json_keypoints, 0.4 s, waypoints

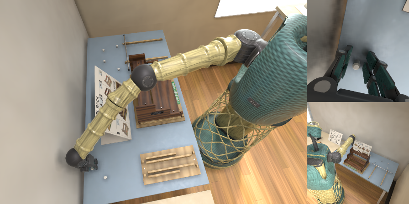R 1000 -344 23, 0 0 -100, -87 49 0, 36. Base. Camera 823 10 1059, -31 -39 -87, -78 63 0
{"arm": {"points": [999.4, -344.0, 142.7, 1024.3, -357.3, 22.8, 975.4, -330.2, 22.6]}, "base": [0.0, 0.0, 0.000]}

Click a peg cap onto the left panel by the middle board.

{"arm": {"points": [998.6, -343.8, 143.4, 1010.9, -350.1, 23.5, 987.4, -337.0, 23.4]}, "base": [-0.1, 0.0, 0.000]}
